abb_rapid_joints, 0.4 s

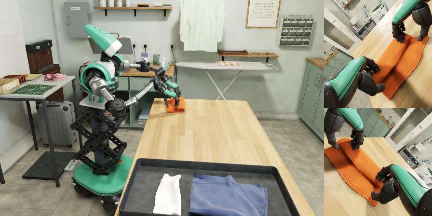R joints 60 39 -49 111 41 -75 33, 561 -92 188, 10 3 -99, 93 35 10, 40, tips 15 19 124, 21 75 125, 4 75 125, -12 75 121, -28 77 109. L joints 83 46 -77 111 49 -64 49, 559 79 189, 11 -3 -99, -93 34 -11, 40, tips 15 -19 124, 21 -74 125, 4 -75 125, -12 -75 121, -28 -77 109. Torso joints 219. Base. Camera 717 -1901 879, -12 92 -37, 99 12 0
T_ROB_R: MoveAbsJ [59.6,39.4,-49.2,110.6,41.2,-75.4,33.5], vmax, fine, tool0;
T_ROB_R: g_MoveTo 40.4;
T_ROB_R: Set_thumb [15.0,19.3,124.0];
T_ROB_R: Set_index [21.2,74.6,125.0];
T_ROB_R: Set_middle [4.3,74.7,125.2];
T_ROB_R: Set_ring [-12.4,74.9,121.4];
T_ROB_R: Set_little [-27.5,76.7,109.0];
T_ROB_L: MoveAbsJ [83.3,46.4,-77.3,110.7,49.1,-64.1,48.7], vmax, fine, tool0;
T_ROB_L: g_MoveTo 40.2;
T_ROB_L: Set_thumb [15.0,-19.2,124.3];
T_ROB_L: Set_index [20.6,-74.3,125.3];
T_ROB_L: Set_middle [3.8,-74.6,125.0];
T_ROB_L: Set_ring [-12.5,-74.8,121.4];
T_ROB_L: Set_little [-27.6,-77.2,108.9];
Set_torso [218.8];
Set_base [0.0,0.0,0.0];

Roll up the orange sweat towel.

T_ROB_R: MoveAbsJ [60.5,38.9,-49.0,110.1,41.9,-76.3,33.2], vmax, fine, tool0;
T_ROB_R: g_MoveTo 49.4;
T_ROB_R: Set_thumb [15.0,14.3,124.0];
T_ROB_R: Set_index [21.2,79.6,125.0];
T_ROB_R: Set_middle [4.3,79.7,125.2];
T_ROB_R: Set_ring [-12.4,79.9,121.4];
T_ROB_R: Set_little [-27.5,81.7,109.0];
T_ROB_L: MoveAbsJ [84.0,46.0,-76.9,110.3,50.1,-65.0,48.2], vmax, fine, tool0;
T_ROB_L: g_MoveTo 49.3;
T_ROB_L: Set_thumb [15.0,-14.2,124.3];
T_ROB_L: Set_index [20.6,-79.3,125.3];
T_ROB_L: Set_middle [3.8,-79.6,125.0];
T_ROB_L: Set_ring [-12.5,-79.8,121.3];
T_ROB_L: Set_little [-27.6,-82.2,108.9];
Set_base [-0.2,0.0,0.0];
